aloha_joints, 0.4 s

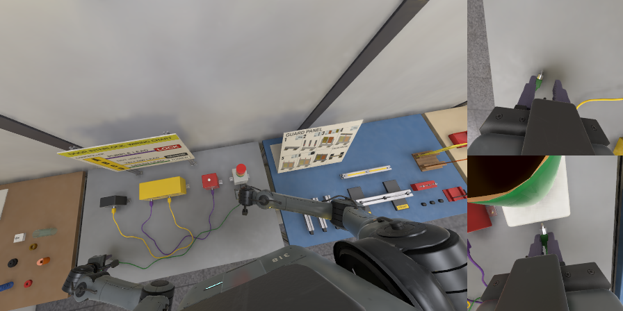R joints 0 27 -61 99 -2 -71 75, 277 -95 858, 22 -4 -97, -16 -99 1, 14. L joints -5 4 67 76 -9 -65 17, 173 666 855, 6 22 -97, 97 -26 0, 36. Torso joints 656. Base. Camera 209 -17 1761, 30 -10 -95, -33 -94 0
[-0.080, 0.077, 1.170, 1.324, -0.152, -1.129, 0.295, 0.38, 0.004, 0.480, -1.059, 1.723, -0.044, -1.237, 1.316, 0.15, 0.656, 0.000, 0.000, 0.000]

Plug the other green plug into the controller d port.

[-0.080, 0.076, 1.170, 1.325, -0.152, -1.129, 0.295, 0.38, -0.006, 0.462, -1.000, 1.708, -0.091, -1.231, 1.299, 0.00, 0.656, 0.000, 0.000, 0.000]
